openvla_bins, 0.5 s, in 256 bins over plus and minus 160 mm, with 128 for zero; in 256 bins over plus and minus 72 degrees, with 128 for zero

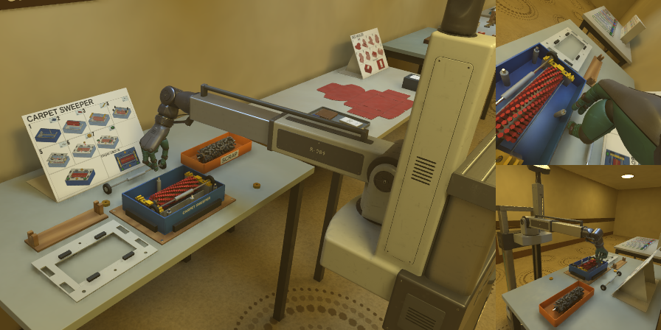R -302 -3 1627, 3 81 58, -65 45 -61, 22, tips 15 29 122, 23 66 123, 6 66 123, -8 31 78, -18 32 71. Base. Camera 912, 8 -88 -48

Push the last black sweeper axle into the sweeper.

97 108 155 121 183 167 61 128 128 128 128 128 128 128 128 128 128 128 128 128 128 128 128 128 128
